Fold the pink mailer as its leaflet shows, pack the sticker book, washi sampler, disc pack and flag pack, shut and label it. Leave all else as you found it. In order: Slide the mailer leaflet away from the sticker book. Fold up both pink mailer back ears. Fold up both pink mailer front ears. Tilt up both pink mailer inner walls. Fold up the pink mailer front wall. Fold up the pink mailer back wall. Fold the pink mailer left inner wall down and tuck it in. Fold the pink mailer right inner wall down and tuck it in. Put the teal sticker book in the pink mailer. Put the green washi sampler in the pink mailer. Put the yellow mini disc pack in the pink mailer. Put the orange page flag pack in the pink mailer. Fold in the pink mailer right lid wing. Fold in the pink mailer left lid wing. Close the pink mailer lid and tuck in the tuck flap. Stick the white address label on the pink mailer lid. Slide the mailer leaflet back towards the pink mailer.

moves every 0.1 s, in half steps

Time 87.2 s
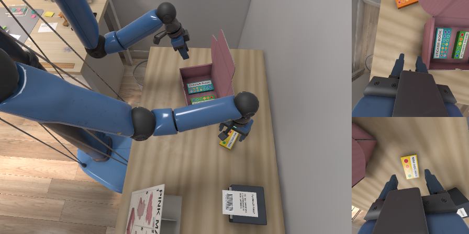C563 R545692332500600500585500448074e466635319 L502683429531595501502500400034e409653417

hold
hold
R500528498
R500556498
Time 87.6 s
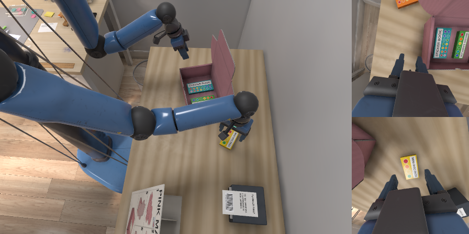C563 R545697332500600500585500448074e466635319 L502683429531595501502500400034e409653417

R500556500500498500500
R502544500
R500532500
R498522500500500500471
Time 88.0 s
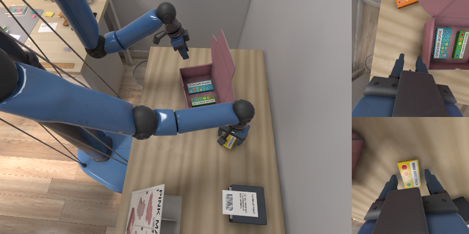C563 R545706332500600500586500449074e468634319 L502683429531595501502500400034e409653417

R498514500
R500506500
hold
hold
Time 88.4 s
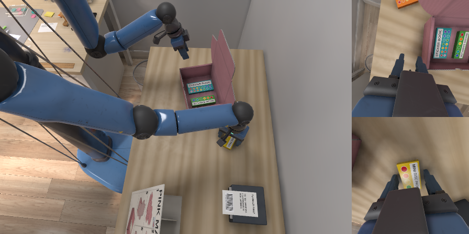C563 R545707332500600500586500449062e468633319 L502683429531595501502500400034e409653417

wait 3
R500500500500500500495
hold
hold
R498474501502502500500
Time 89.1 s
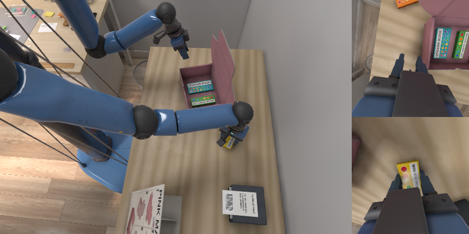C563 R545707332500600500586500448048e467634319 L502683429531595501502500400034e409653417

R491450502504504499500
R471446511509516498500
R447450524513530499500
R432446543510538500500
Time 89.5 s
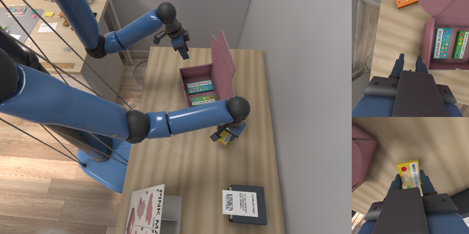C563 R539696335502600506579502438048e459640318 L502683429531595501502500400034e410653417

R428440559508544502500
R439444574503542503500
R455454586501536504500
R470468598497532505500
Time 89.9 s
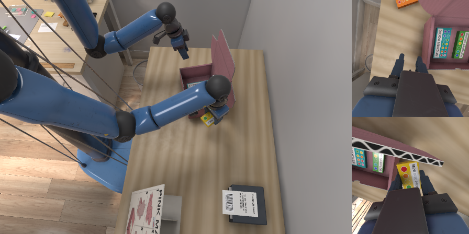C563 R526684350503600508556505417048e450644322 L502683429531595501502500400034e409653417

R479480606494530507500
R480492608495528505500
R481500613495528503500
R480504619497528503500
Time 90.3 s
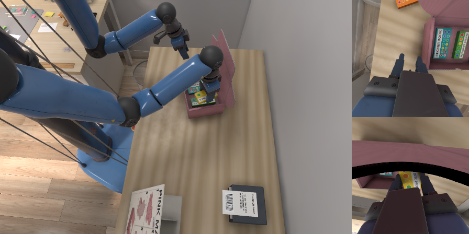C563 R521682374501600503536502407048e453640333 L502683429531595501502500400034e410653417

R480506617498530501500
R485508597496526499500
R489506573498518500500
R493502539500510500500
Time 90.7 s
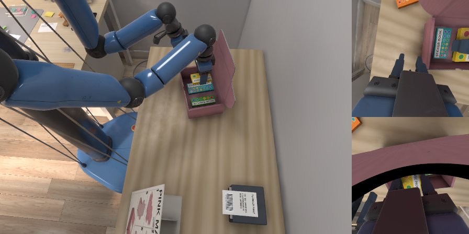C563 R518684396500600500518500402048e456633346 L502683429531595501502500400034e409653417

hold
hold
hold
R500538500
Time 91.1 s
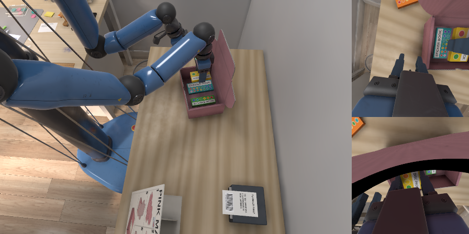C563 R518684397500600500516500401048e456632346 L502683429531595501502500400034e409653417

R500574502
R500576502
R500560500
R500542500
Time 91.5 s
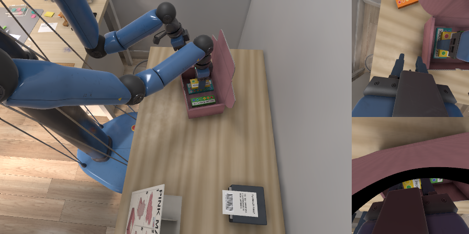C563 R518699398500600500517500401048e457632347 L502683429531595501502500400034e409653417

R498528500500500500516
R498514500
R500506500
hold
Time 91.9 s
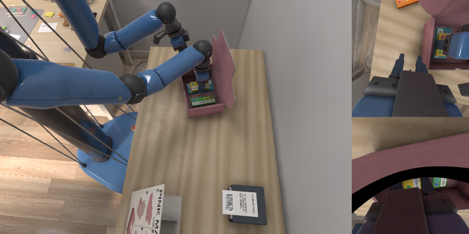C563 R517703398500600500517500401055e457632347 L502683429531595501502500400034e409653417

hold
hold
hold
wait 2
R500462500 L520504513501514502500
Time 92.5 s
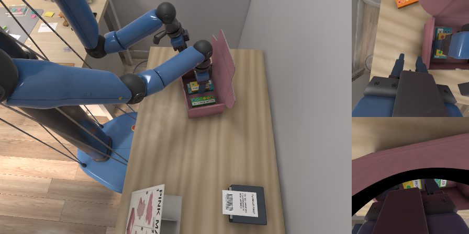C563 R517703398500600500517500401064e457632347 L503683429531595500500500400034e409653417

R500430498 L543508527501528506510
R499436494 L557510536499536506500
R499456485500500500500 L563510540499542506519
R497468460501500496500 L566510541501544506500
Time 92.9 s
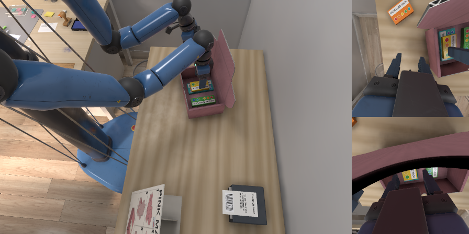C563 R518690395501600500517500401064e455634345 L516685437525597491471499404053e425652421

R495476433499500494500 L566510541501544504513
R493476408500500492500 L563510538500544502500
R491474393500500490500 L560508535498542500507
R489478390501500488500 L560508525498540500500
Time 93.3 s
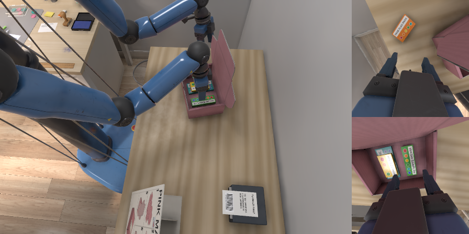C563 R516684375508600501517500401064e447643333 L530688445519597483441497419068e443647428

R490484395501500488500 L560508514498536500500
R491488393501500488500 L562508500498534500500
R490490387501500486500 L561508488500534500500
R490492387503500486500 L555508476502534499500
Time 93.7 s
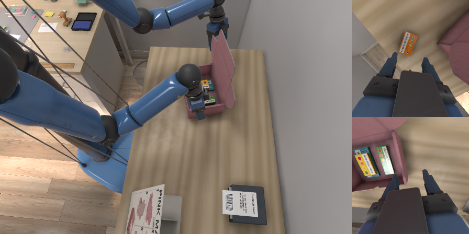C563 R514681350519598503517500401064e435650320 L544690445513597478421496438068e458638433

R488492394503500486500 L544508471503530497500
R491494418500502490500 L528506478505522497500
R494496447499502494500 L515504487505516497500
R498496475499500496500 L505502495503508497500
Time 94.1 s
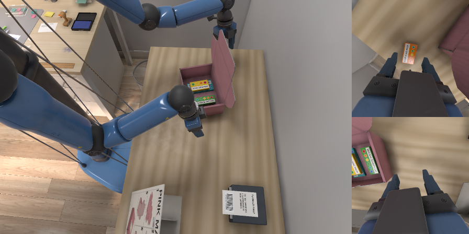C563 R512680334525597505516501401064e425652313 L549692440511597479413499452068e466633432

hold
R500500500 L500500500
hold
L500504500
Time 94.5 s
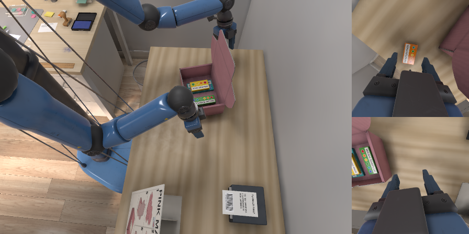C563 R512680334526597504516500401064e425652313 L549692440512597479413500452068e465633432

L497526503
L494550507
L494554507
L497546503500502500500
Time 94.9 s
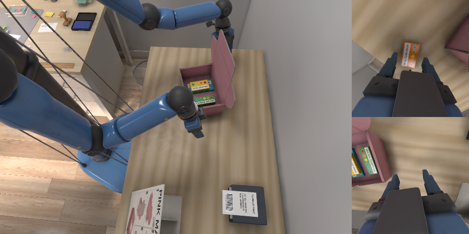C563 R512680334526597504516500401064e425652313 L549702441511597479412500452068e465633432

L500534502
L500522500500500500472
L500512500
hold
